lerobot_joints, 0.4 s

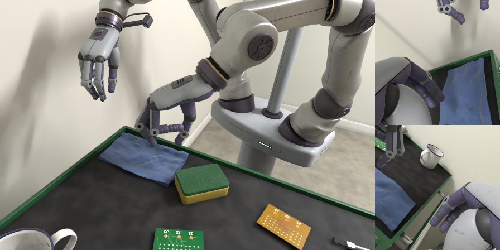R joints -15 32 70 -7 43 -18, 642 -148 1063, 8 7 -99, 86 50 10, 37, tips 17 25 137, 25 78 138, 6 78 138, -11 31 88. L joints -22 35 77 -12 36 -16, 631 71 1037, 11 0 -99, -77 63 -9, 37, tips 17 -25 137, 25 -78 138, 5 -78 138, -11 -30 88. Camera 912 392 1354, -61 -57 -55, -71 70 7
{"right_j1.pos": -15.4, "right_j2.pos": 32.5, "right_j3.pos": 69.5, "right_j4.pos": -6.5, "right_j5.pos": 42.7, "right_j6.pos": -17.5, "right_grip.pos": 35, "right_thumb_x.pos": 16.6, "right_thumb_y.pos": 24.9, "right_thumb_z.pos": 137.1, "right_index_x.pos": 24.9, "right_index_y.pos": 78.3, "right_index_z.pos": 138.3, "right_middle_x.pos": 5.5, "right_middle_y.pos": 78.1, "right_middle_z.pos": 137.7, "right_ring_x.pos": -10.9, "right_ring_y.pos": 30.8, "right_ring_z.pos": 87.8, "left_j1.pos": -22.4, "left_j2.pos": 34.6, "left_j3.pos": 76.6, "left_j4.pos": -11.9, "left_j5.pos": 35.5, "left_j6.pos": -16.4, "left_grip.pos": 35, "left_thumb_x.pos": 16.9, "left_thumb_y.pos": -25.0, "left_thumb_z.pos": 136.8, "left_index_x.pos": 24.9, "left_index_y.pos": -78.1, "left_index_z.pos": 138.4, "left_middle_x.pos": 5.5, "left_middle_y.pos": -78.0, "left_middle_z.pos": 138.2, "left_ring_x.pos": -10.9, "left_ring_y.pos": -30.5, "left_ring_z.pos": 87.8}

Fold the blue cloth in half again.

{"right_j1.pos": -13.0, "right_j2.pos": 30.3, "right_j3.pos": 69.2, "right_j4.pos": -4.2, "right_j5.pos": 45.6, "right_j6.pos": -23.0, "right_grip.pos": 35, "right_thumb_x.pos": 16.6, "right_thumb_y.pos": 25.5, "right_thumb_z.pos": 136.4, "right_index_x.pos": 25.3, "right_index_y.pos": 78.3, "right_index_z.pos": 138.3, "right_middle_x.pos": 5.5, "right_middle_y.pos": 78.0, "right_middle_z.pos": 138.2, "right_ring_x.pos": -10.9, "right_ring_y.pos": 30.9, "right_ring_z.pos": 87.9, "left_j1.pos": -19.4, "left_j2.pos": 38.8, "left_j3.pos": 64.3, "left_j4.pos": 5.5, "left_j5.pos": 46.6, "left_j6.pos": -45.5, "left_grip.pos": 34, "left_thumb_x.pos": 16.9, "left_thumb_y.pos": -25.1, "left_thumb_z.pos": 136.8, "left_index_x.pos": 25.0, "left_index_y.pos": -77.3, "left_index_z.pos": 138.0, "left_middle_x.pos": 5.5, "left_middle_y.pos": -78.0, "left_middle_z.pos": 138.3, "left_ring_x.pos": -10.9, "left_ring_y.pos": -30.7, "left_ring_z.pos": 87.8}
